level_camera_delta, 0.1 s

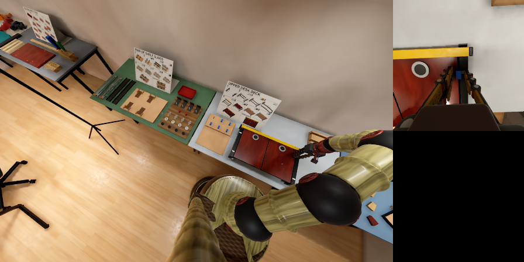R 735 951 218, 0 100 0, 90 0 -44, 30. Base. Camera 1054, 0 92 40, 100 0 0

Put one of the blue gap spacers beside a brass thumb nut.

R500495500500500500500 B500500500
